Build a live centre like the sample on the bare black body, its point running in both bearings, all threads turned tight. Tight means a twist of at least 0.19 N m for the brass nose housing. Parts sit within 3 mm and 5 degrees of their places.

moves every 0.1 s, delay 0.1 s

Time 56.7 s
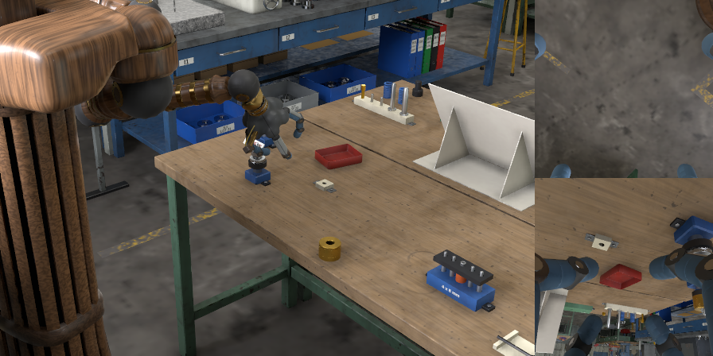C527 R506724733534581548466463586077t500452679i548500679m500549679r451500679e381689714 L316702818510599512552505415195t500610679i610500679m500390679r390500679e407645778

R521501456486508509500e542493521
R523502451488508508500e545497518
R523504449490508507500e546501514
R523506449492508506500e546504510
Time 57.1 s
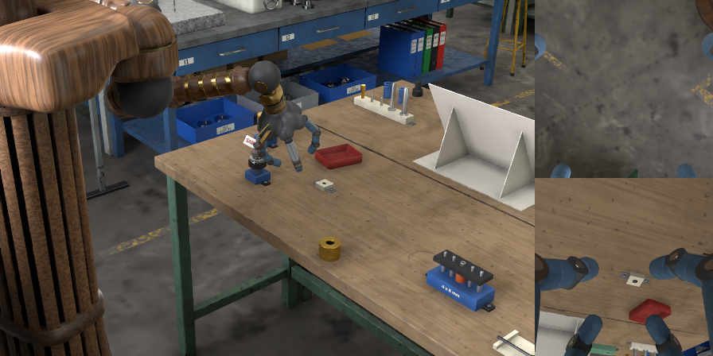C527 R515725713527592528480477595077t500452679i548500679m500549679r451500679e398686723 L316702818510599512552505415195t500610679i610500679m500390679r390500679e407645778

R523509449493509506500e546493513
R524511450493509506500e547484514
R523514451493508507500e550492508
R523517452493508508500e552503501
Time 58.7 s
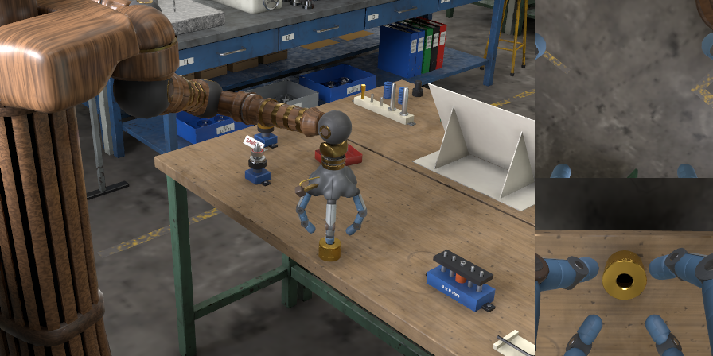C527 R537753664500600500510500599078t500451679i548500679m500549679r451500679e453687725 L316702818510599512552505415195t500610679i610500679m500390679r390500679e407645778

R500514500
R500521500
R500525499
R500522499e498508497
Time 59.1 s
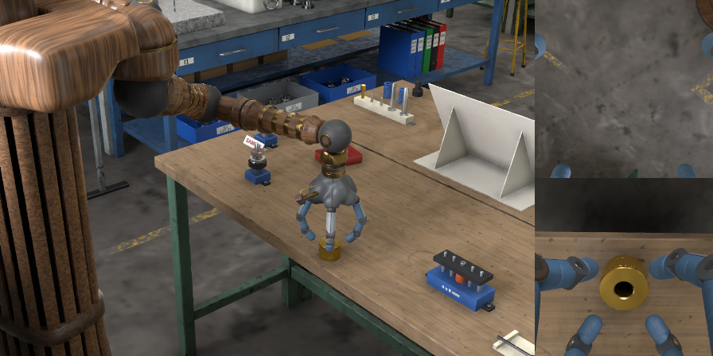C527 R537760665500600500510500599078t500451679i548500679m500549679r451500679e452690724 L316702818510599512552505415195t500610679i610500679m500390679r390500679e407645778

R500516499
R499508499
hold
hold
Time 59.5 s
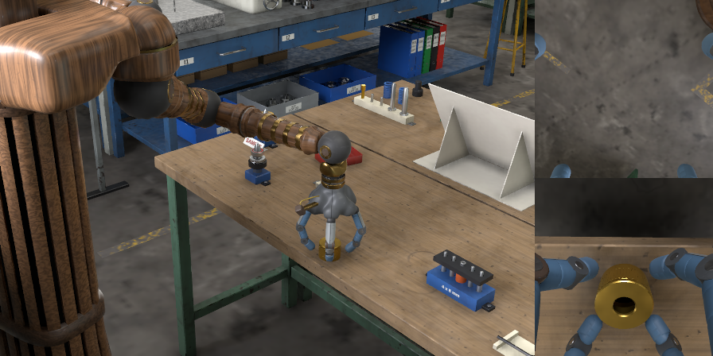C527 R537766665500600500510500599078t500451679i548500679m500549679r451500679e451693723 L316702818510599512552505415195t500610679i610500679m500390679r390500679e407645778

hold
Rt500502500i497500500m500497500r503500500
Rt500505500i495500500m500494500r505500500
Ri495500500r505500500
Rt500505500i495500500m500494500r505500500
Rt500505500i495500500m500494500r505500500
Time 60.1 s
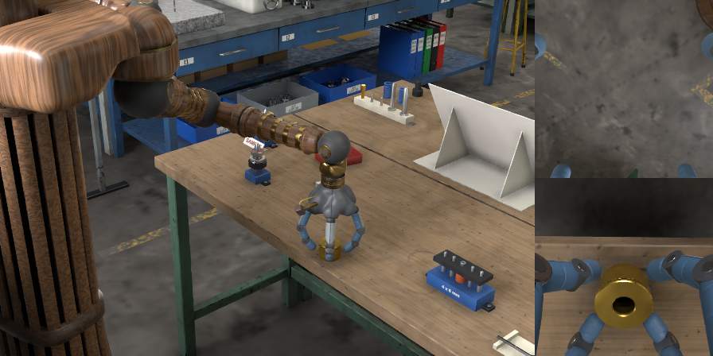C527 R537766665500600500510500599069t500456679i544500679m500544679r455500679e451693723 L316702818510599512552505415195t500610679i610500679m500390679r390500679e407645778

Rt500504500i495500500m500494500r505500500
Rt500505500i495500500m500494500r505500500
Rt500504500i495500500m500494500r505500500
Rt500504500i495500500m500494500r505500500
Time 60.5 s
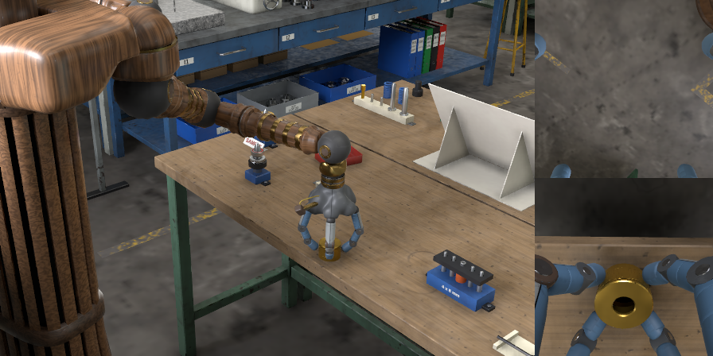C527 R537766665500600500510500599057t500461679i539500679m500537679r461500679e451693723 L316702818510599512552505415195t500610679i610500679m500390679r390500679e407645778

Rt500499500i499500500m500499499r502500500
Rt500505498i492500497m500491496r508500497
Rt500511495i484500493m500483492r515500493
Rt500516493i479500490m500477489r521500490
Rt500514494m500478490
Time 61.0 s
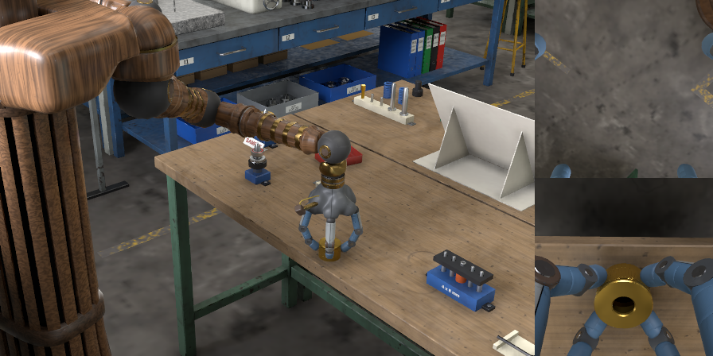C527 R537766665500600500510500599053t500463679i536500679m500535679r464500679e451693723 L316702818510599512552505415195t500610679i610500679m500390679r390500679e407646778

hold
hold
R500493499
R500486499
R500478499
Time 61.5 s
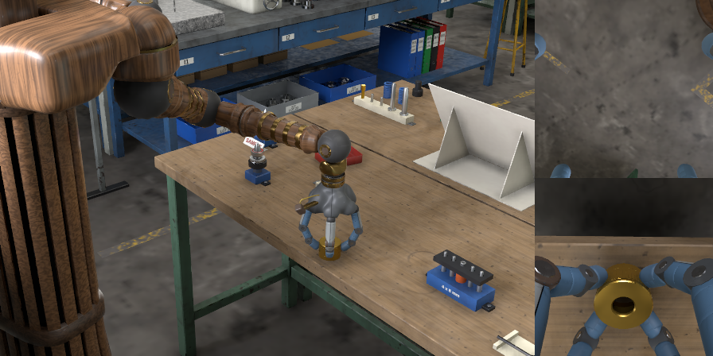C527 R537764665500600500510500599052t500464678i536500678m500535679r465500678e451693723 L316702818510599512552505415195t500610679i610500679m500390679r390500679e407645778

R499473499e504487505
R500475499
R500481499
R500489499
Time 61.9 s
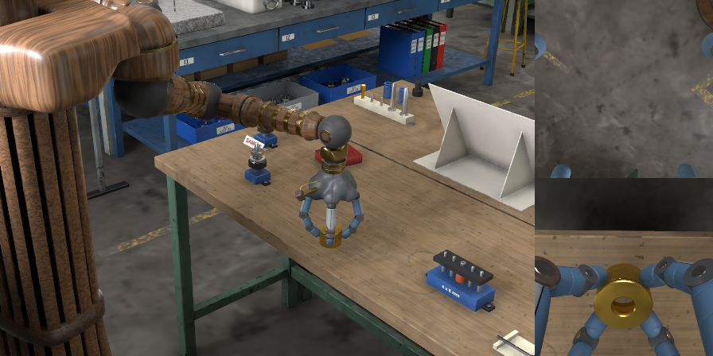C527 R537755665500600500510500599052t500464678i536500678m500535679r465500678e452688724 L316702818510599512552505415195t500610679i610500679m500390679r390500679e407645778

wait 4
R499499499
hold
hold
hold
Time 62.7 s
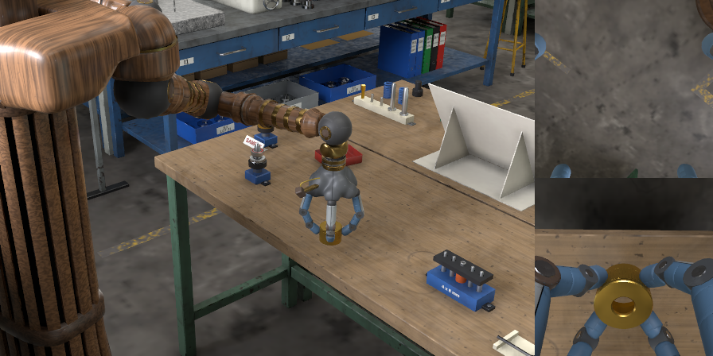C527 R537753665500600500510500599052t500464678i536500678m500535679r465500678e453688725 L316702818510599512552505415195t500610679i610500679m500390679r390500679e407645778

R499489500
R498478502501500499500
R496465507502500497500e494483508
R492458512502500496500e487478511
R489455519503500494500e477477513
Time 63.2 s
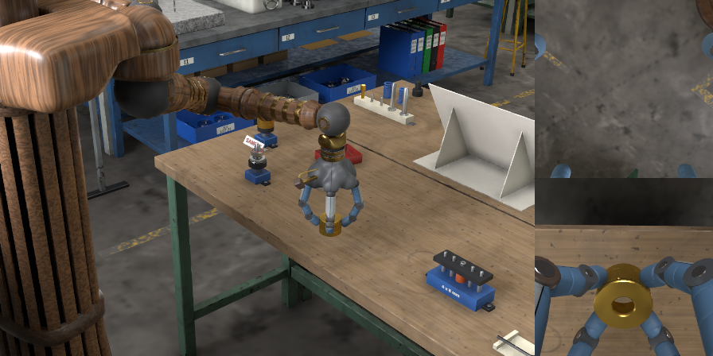C527 R536745666502600501510498599052t500464678i536500678m500535679r465500678e452684726 L317702818510599512552505415195t500610679i610500679m500390679r390500679e407645778

R486458526504500493500e469478513
R483462533504500494500e463479511
R482467536505500494500e458481509
R481472539506500494500e455482506
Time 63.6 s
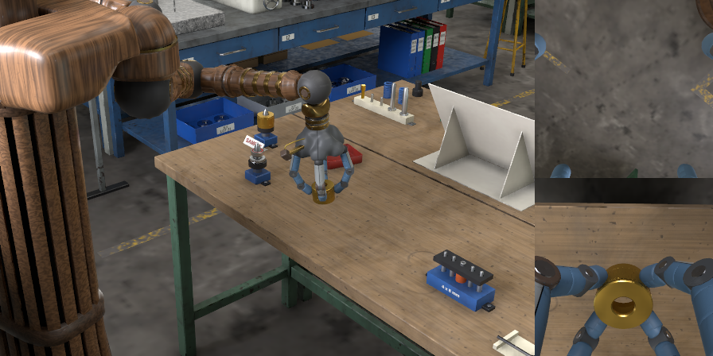C527 R531727678512599506510493599052t500464678i536500678m500535679r465500678e439674732 L316702818510599512552505415195t500610679i610500679m500390679r390500679e407646778

R480476541507500495500e455484503
R479479542507499496500e454485501
R479482543507499496500e454486498
R479485543508499497500e457488496
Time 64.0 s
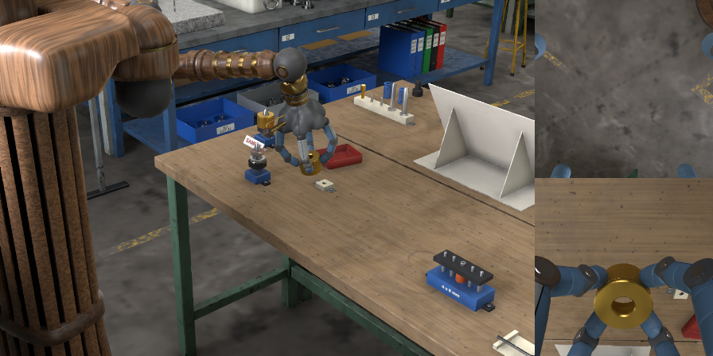C527 R523717697520597515508483598052t500464678i536500678m500535679r465500678e418667733 L316702818510599512552505415195t500610679i610500679m500390679r390500679e407645778

R479486544509499497500e460499492
R479488544509499497500e463513488
R479491544510499497500e463512487
R479493544512499497500t500514494m500480491e464504487
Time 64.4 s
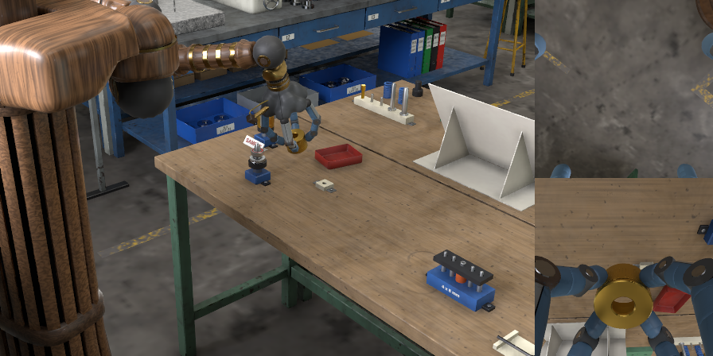C527 R513711717525593527506471595052t500463678i536500678m500535679r465500678e400667730 L316702818510599512552505415195t500610679i610500679m500390679r390500679e407646778

R478494545513499497500e466509484
R478496544514498497500e467511483
R478498544513498498500e470506484
R480499543508499501500
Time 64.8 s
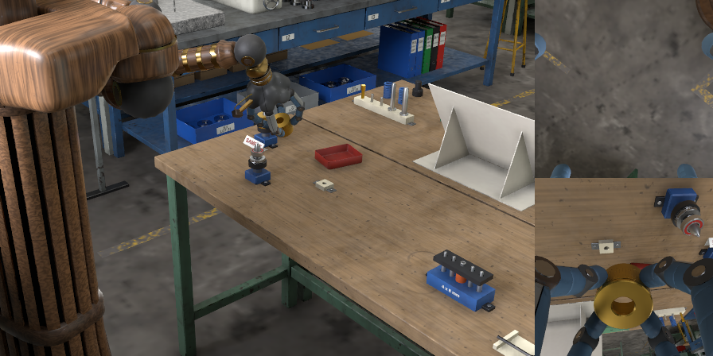C527 R504709738529586543503454589052t500463678i536500678m500535679r465500678e384671723 L316702818510599512552505415195t500610679i610500679m500390679r390500679e407645778

R481501541501499505500e490500495
R485501536493498508500e505501503
R488502531488498509500e514499508
R490502526486499509500e519498510
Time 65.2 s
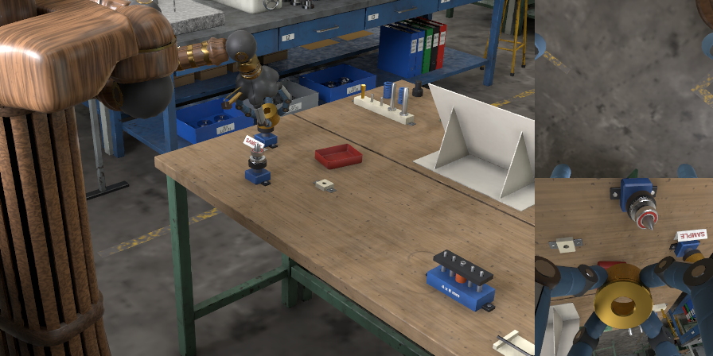C527 R495709757523586545504453588052t500463678i536500678m500535679r465500678e378671720 L316702818510599512552505415195t500610679i610500679m500390679r390500679e407645778

R491502523485500509500e520496511
R492502520484500508500e525498512
R492504519485500508500
R493506516485500507500
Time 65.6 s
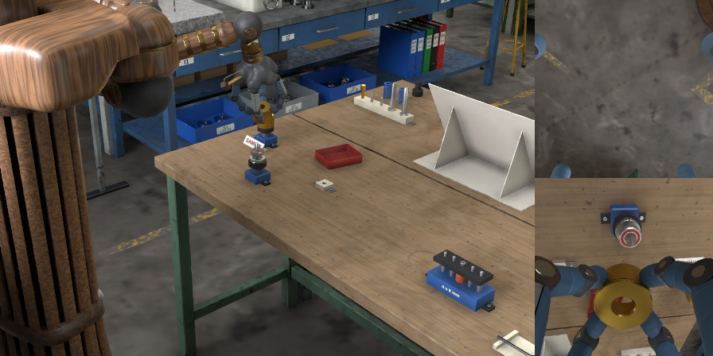C527 R491712768510597523509476597052t500463678i536500678m500535679r465500678e386670724 L316702818510599512552505415195t500610679i610500679m500390679r390500679e407645778

R495507514487499506500
R497508510490499505500
R498508505494500503500
R499504501498500501500
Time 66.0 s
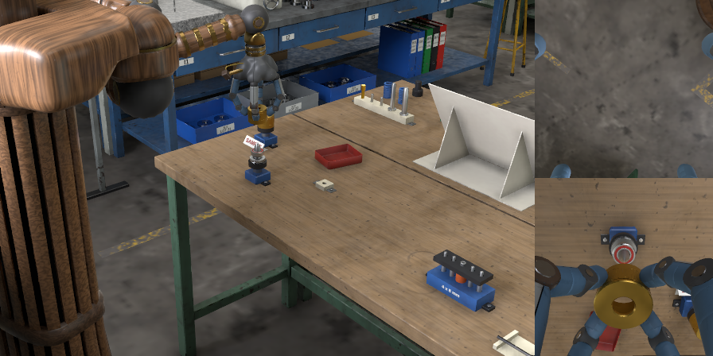C527 R488716774501600502510498599052t500464678i536500678m500535679r465500678e395668728 L316702818510599512552505415195t500610679i610500679m500390679r390500679e407645778

hold
hold
hold
R500508498e500495501
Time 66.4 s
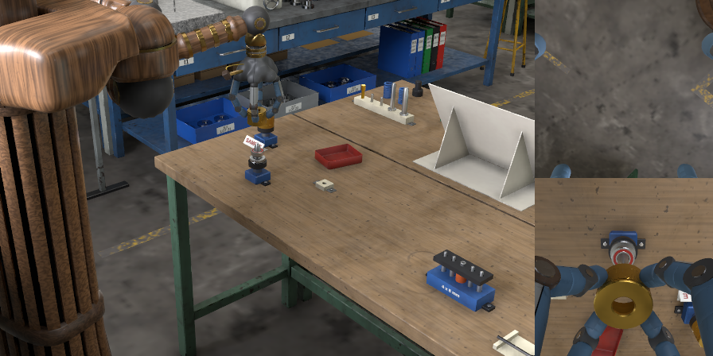C527 R488717774500600500510500599052t500464678i536500678m500535679r465500678e396668728 L316702818510599512552505415195t500610679i610500679m500390679r390500679e407645778

R501519499e501497501
R500530499e499503499
R500537499500500500500e502511498
R500537499e503516497
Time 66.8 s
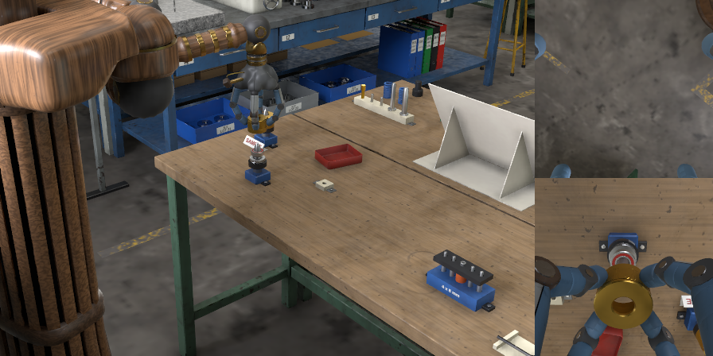C527 R488726774500600500510500600052t500464678i536500678m500535679r465500678e395668728 L316702818510599512552505415195t500610679i610500679m500390679r390500679e407645778

R501532498e505517497
R500523498e503513497
R500516498e503509498
R500512498e504507499
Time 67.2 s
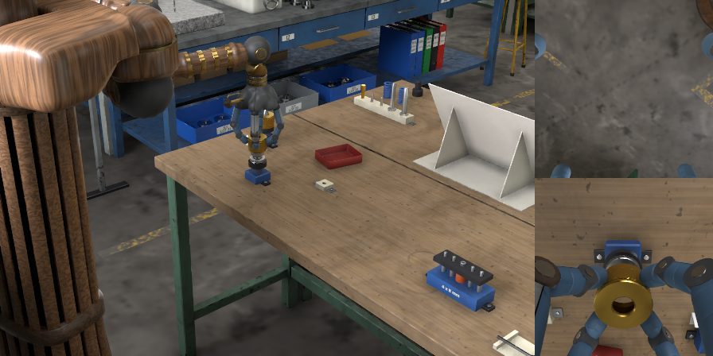C527 R488741775500600500510500599052t500464678i536500678m500535679r465500678e395675726 L316702818510599512552505415195t500610679i610500679m500390679r390500679e407645778

R500511498e504507499
R501511499e505505500
R500511499
R500505498
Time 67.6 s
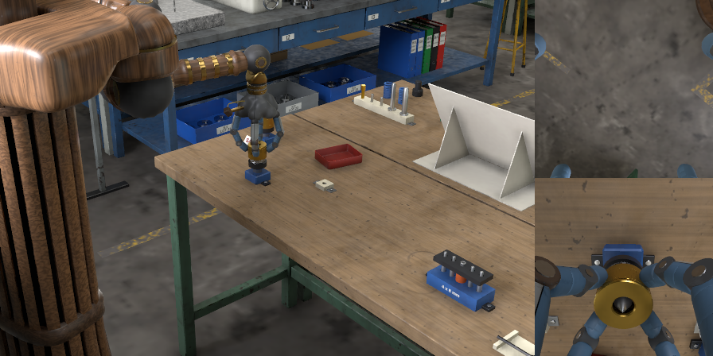C527 R488747774500600500510500600052t500464678i536500678m500535679r465500678e396678725 L316702818510599512552505415195t500610679i610500679m500390679r390500679e407645778

R500500499
hold
Ri480501491m500481492r519499491
R500500499500503500500
R500500499500515500500
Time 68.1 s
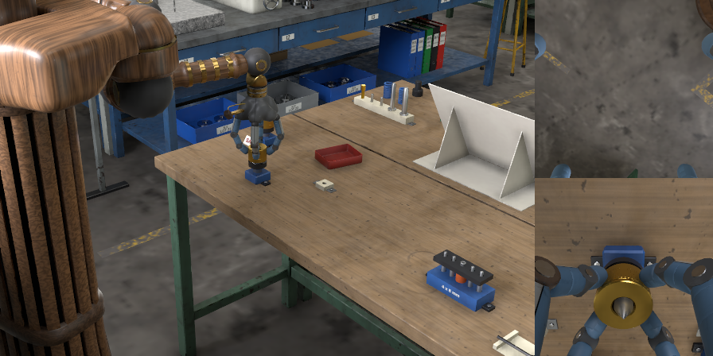C527 R488748774500600500510500599051t500463678i536500678m500535678r465499678e396678725 L316702818510599512552505415195t500610679i610500679m500390679r390500679e407645778

R500500499501529500500
R500500499501539500500e501489504
R500500499500545500500
R500500499500548500500e503488505
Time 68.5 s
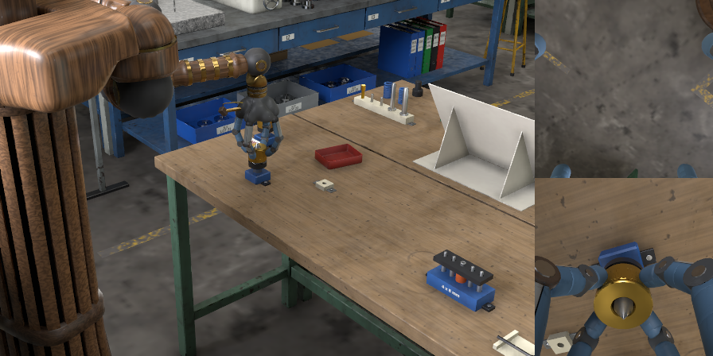C527 R488748774500600500546500589051t500464678i536500678m500535679r465499678e395676726 L316702818510599512552505415195t500610679i610500679m500390679r390500679e407645778

R500500499501548500500
R500500499501548500500e502489504
R500500499500548500500
R500500499500547500500
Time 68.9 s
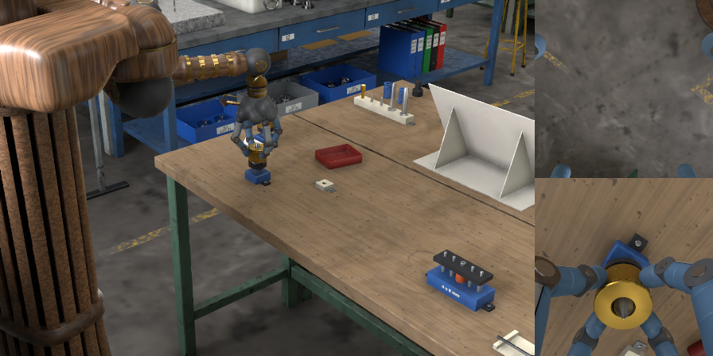C527 R488748774500600500593500536051t500464678i535500678m500535679r464499678e395671727 L316702818510599512552505415195t500610679i610500679m500390679r390500679e407645778

R500500499500545500500e503507499
R500500498500545500500
R500500498501546500500
R500500499501546500500
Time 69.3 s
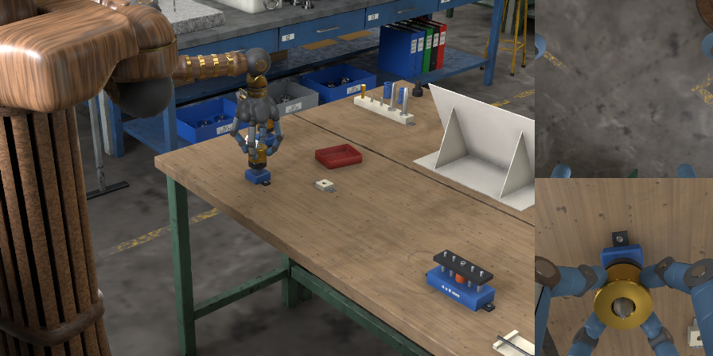C527 R488748774500600500595500468051t500464678i535500678m500535679r464499678e395671727 L316702818510599512552505415195t500610679i610500679m500390679r390500679e407645778

R499500499500545500500e503504500
R499500499500544500500
R499500499500545500500
R499500499500547500500
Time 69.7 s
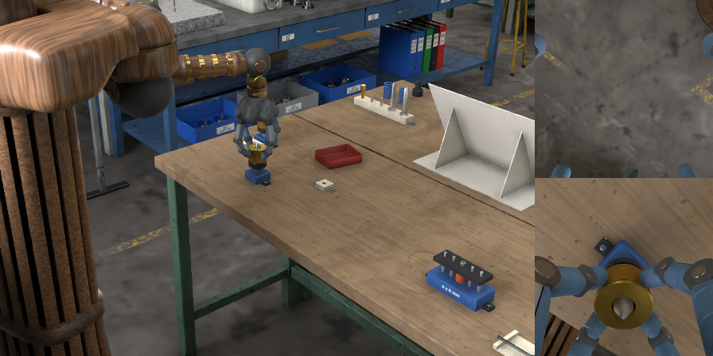C527 R488748774500600500553500415051t500464678i536500678m500535679r464500678e394670727 L316702818510599512552505415195t500610679i610500679m500390679r390500679e407645778

R499500499500546500500
R499500499500544500500e503508499
R499500499500545500500
R499500499500546500500
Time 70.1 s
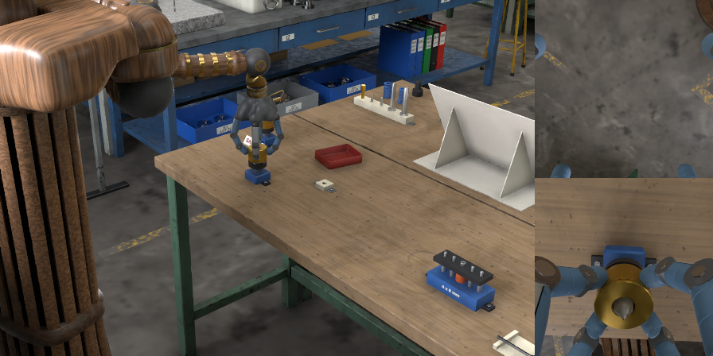C527 R488748774500600500487500401051t500464678i536500678m500535679r465500678e394670727 L316702818510599512552505415195t500610679i610500679m500390679r390500679e407645778

R499500499500545500500
R499500499500543500500
R499500499500532500500e503503500
R499500499501515500500
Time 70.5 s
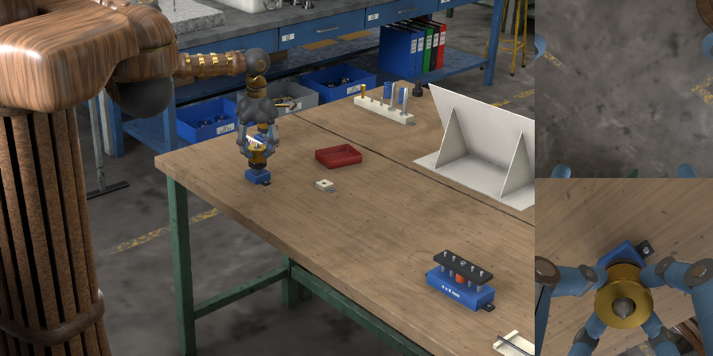C527 R488748774500600499427500431051t500464678i536500678m500535679r465500678e394668728 L316702818510599512552505415195t500610679i610500679m500390679r390500679e407645778

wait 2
R500501499t500511496i484500494m500485494r514499495
R501501499t500504498i495500498m500495498r505500498
Rt500499500i501500500m500501500r499500500
R500501499500497500500t500499500i501500500m500501500r499500500
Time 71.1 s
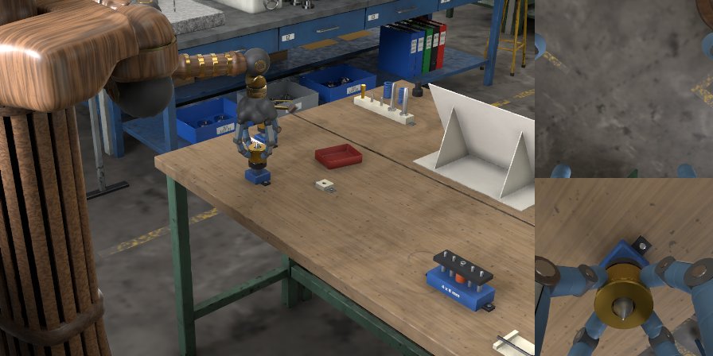C527 R488748774500600500419500442053t500463678i537500679m501536679r464500678e394669727 L316702818510599512552505415195t500610679i610500679m500390679r390500679e407645778

R500501499500484500500t500498500i501500500m500501500r498500500
R500501499500469500500t500498500i502500500m500502500r498500500
R501500499500458500500t500495500i504499500m500506500r496500500e504509499
R501499498500453500500t500496500i504499499m500507499r496500500
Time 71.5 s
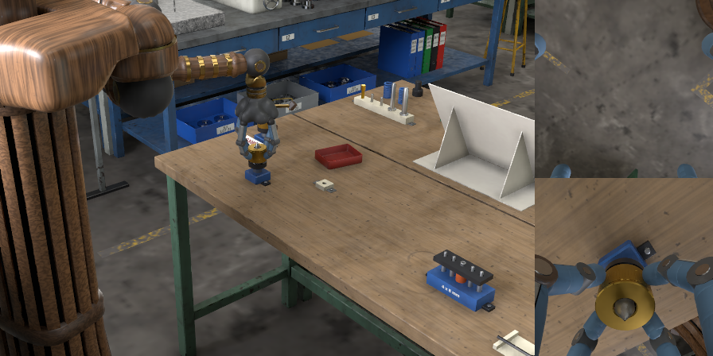C527 R488749774500600500441500419058t500460678i540500679m500539679r462500678e394672727 L316702818510599512552505415195t500610679i610500679m500390679r390500679e407645778

R500499498500452500500i503500500m500504500r496500501
R500499498500452500500
R500500498500452501500e505511498
R501499498500452501500r499500500
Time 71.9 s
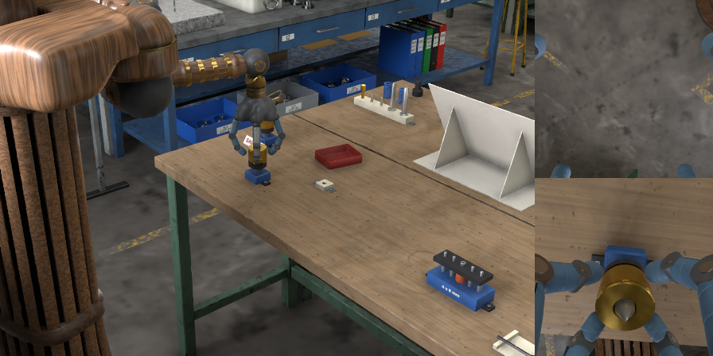C527 R488749774501600500510499400067t500457678i543500679m500544679r458500679e395677725 L316702818510599512552505415195t500610679i610500679m500390679r390500679e407645778

R501499499500452500500
R500499499500452500500e505512497
R500500498500452501500
R500499498501452501500
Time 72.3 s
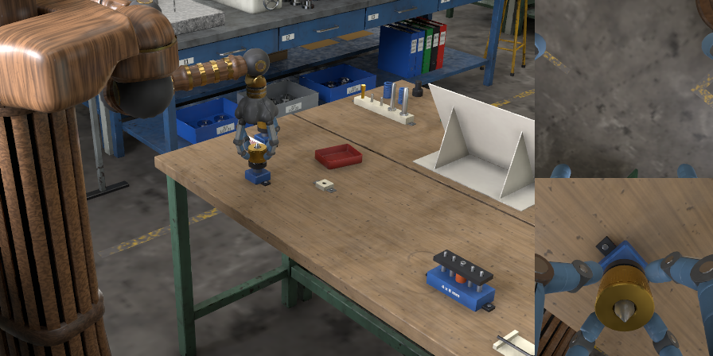C527 R488749774501600500574499433067t500457678i543500679m500543679r457500679e396682724 L316702818510599512552505415195t500610679i610500679m500390679r390500679e407645778

R500500498501452500500e507515496
R500499499500452500500
R501500498500452500500
R501500498500451500500e509514496
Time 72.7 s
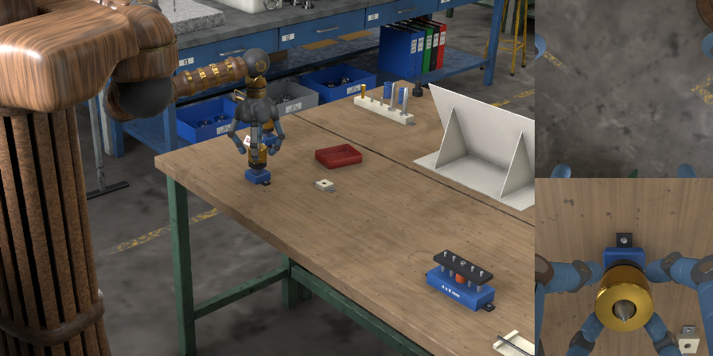C527 R488748774501600500600499499067t500457678i543500679m500543679r457500679e398689721 L316702818510599512552505415195t500610679i610500679m500390679r390500679e407645778

R500499499500450500500
R500499499500450501500
R500499498500450501500e512516495
R501500498500450500500
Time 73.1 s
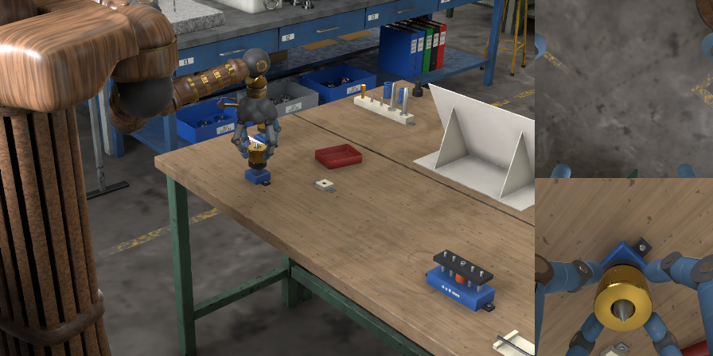C527 R488748774500600500573500568067t500457678i543500679m500543679r457500679e401696719 L316702818510599512552505415195t500610679i610500679m500390679r390500679e407645778

R501499499500450500500e512515494
R500499499500450501500
R500499499500449501500
R501500498500449500500e514516493
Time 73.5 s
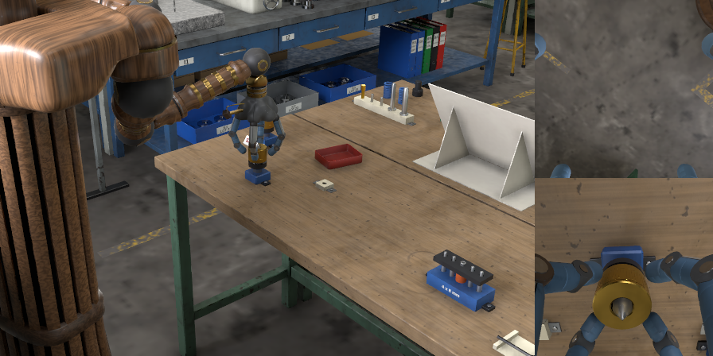C527 R488748774500600500505500600067t500457678i543500679m500543679r457500679e405703716 L316702818510599512552505415195t500610679i610500679m500390679r390500679e407645778

R500500498501448500500
R500499498501448501500e515514492
R501500498500448500500
R500499499500449500500e516512493
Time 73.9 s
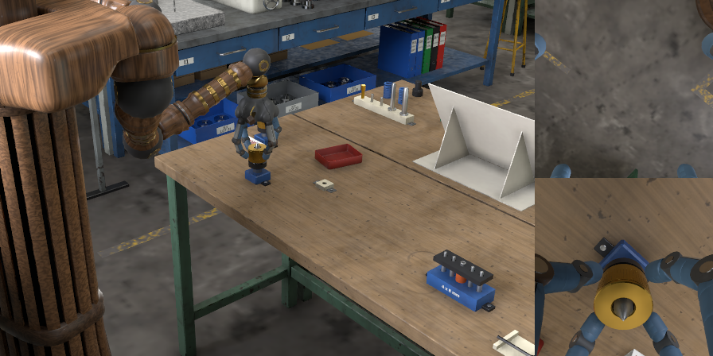C527 R488748774500600500433500574067t500457678i543500679m500543679r457500679e411711711 L316702818510599512552505415195t500610679i610500679m500390679r390500679e407645778

R500500498500453500500e510507497
R500499498500465501500e504501500
R500499499500483501500
hold
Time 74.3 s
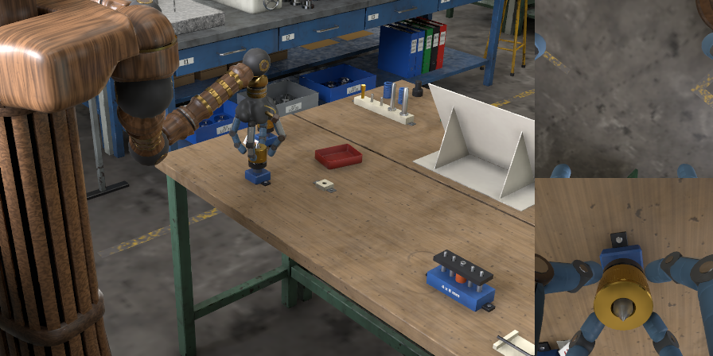C527 R488748774500600499403500522067t500457678i543500679m500543679r457500679e415715709 L316702818510599512552505415195t500610679i610500679m500390679r390500679e407645778

R500499498501500500500
R501499498
hold
hold
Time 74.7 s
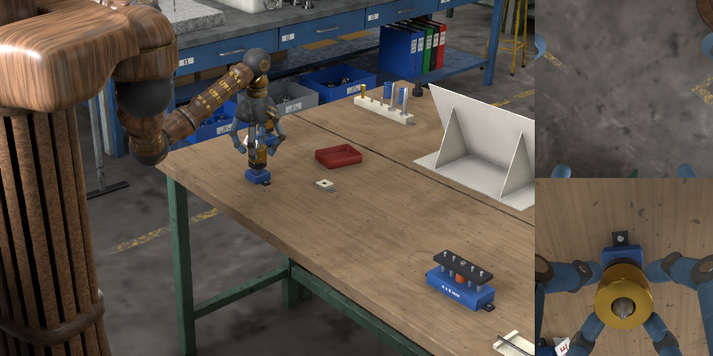C527 R488748774500600500402500521067t500457678i543500679m500543679r457500679e415715709 L316702818510599512552505415195t500610679i610500679m500390679r390500679e407645778

hold
hold
R500499498
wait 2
Rt500501501i498500500m500497500r502500500
Rt500507501i493500500m500492500r508500500
Rt500505500i496500500m500496500r504500500
Rt500505498i493500498m500493498r507500498
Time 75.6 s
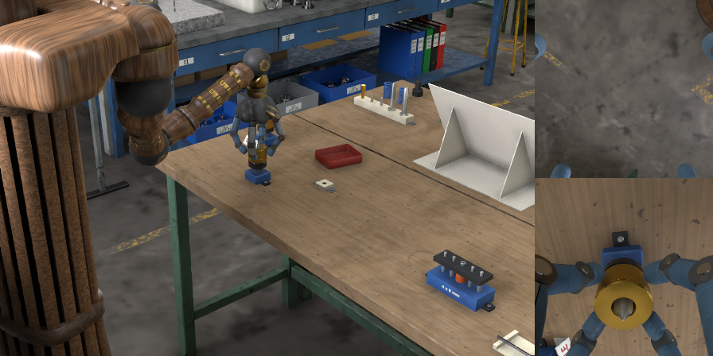C527 R488748774500600500402500521058t500461679i540500679m500539679r461500679e415715709 L316702818510599512552505415195t500610679i610500679m500390679r390500679e407645778

Rt500509496i486500495m500486495r514500495
Rt500514494i479500492m500479491r521500491
R501499498500502500500i480500492e499495504
R501498499500514500500e485481513
R501498499500529500500e471463522
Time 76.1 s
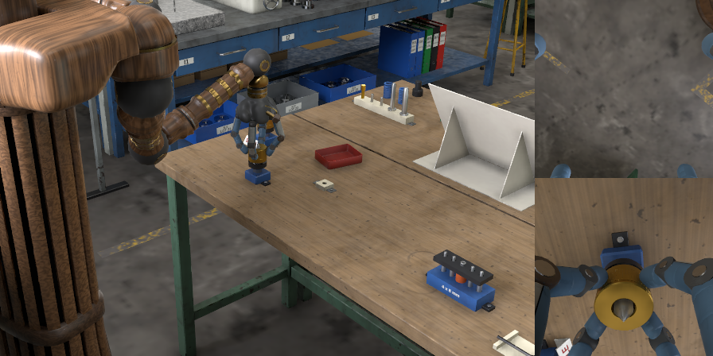C527 R488748774499600500403500522052t500464678i536500678m500536678r464500678e415715709 L316702818510599512552505415195t500610679i610500679m500390679r390500679e407645778

R500498499500539499500m499480491e471459522
R500498499500544499500
R500498498500547499500e490480510
R500498498500549500500
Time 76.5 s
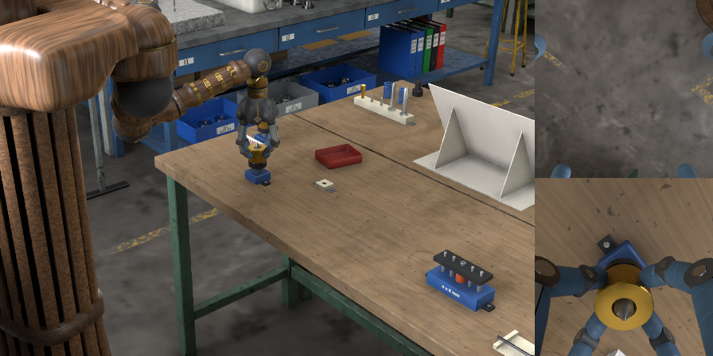C527 R488748774500600500434499575052t500464678i536500678m501536678r465500678e404701717 L316702818510599512552505415195t500610679i610500679m500390679r390500679e407645778

R500499498500550500500e493480509
R500499498499550500500
R500498498500550500500
R500498498500550500500e495482508
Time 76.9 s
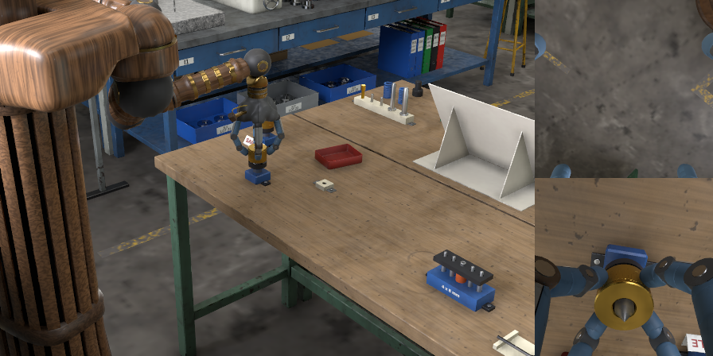C527 R488749774499600500503500600052t500464678i536500678m501536678r464500678e400693720 L316702818510599512552505415195t500610679i610500679m500390679r390500679e407645778

R500499498500550500500
R500498499500550500500r519498492
R500498499500550500500e497483506
R500499499500549500500
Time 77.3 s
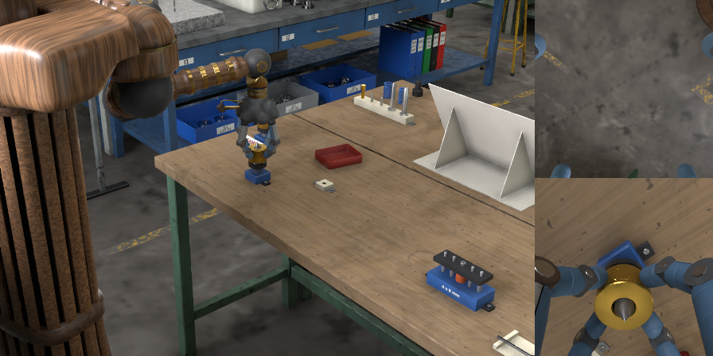C527 R488749774500600501571500570052t500464678i536500678m501535678r465500678e397686723 L316702818510599512552505415195t500610679i610500679m500390679r390500679e407645778

R500498499500549500500
R500498499500548500500e500485506
R500499499500548500500
R500498499500547500500
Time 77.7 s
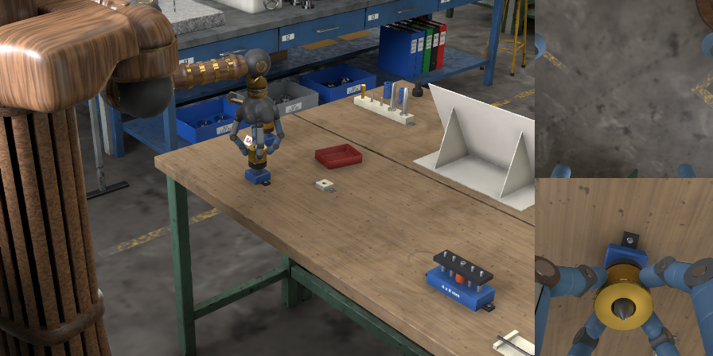C527 R488749774500600500600500504052t500464678i536500678m500535678r464500678e396680725 L316702818510599512552505415195t500610679i610500679m500390679r390500679e407645778

R500498499500545500500
R500499499500544500500
R500498499500546500500
R500498499500547500500
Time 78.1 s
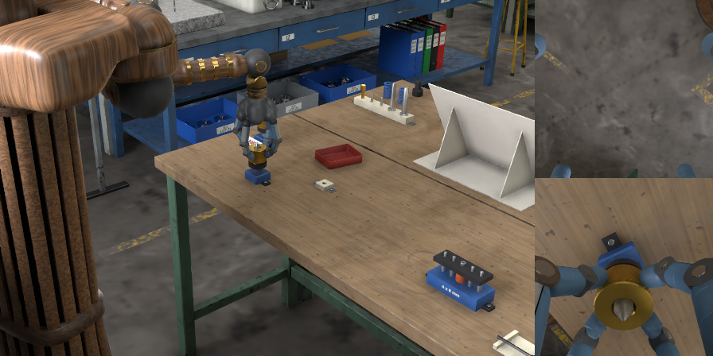C527 R488749774500600500579500439052t500464678i536500678m500535678r464500678e395675726 L316702818510599512552505415195t500610679i610500679m500390679r390500679e407645778

R500499499500548500500
R500498499500548500500
R500498499500548500500e502487504
R500499499500548500500
